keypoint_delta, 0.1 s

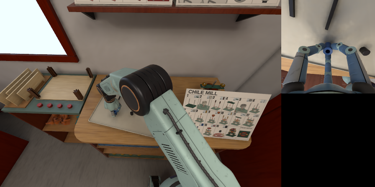R -178 671 384, 0 100 0, 91 1 -41, 20, tips 0 -18 147, 15 9 147, -16 9 147. Base. Camera 701, 0 77 63, 100 0 0

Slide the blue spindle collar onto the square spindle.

R500498500514500494486500506t500508497i491494495m510494495 B500500500
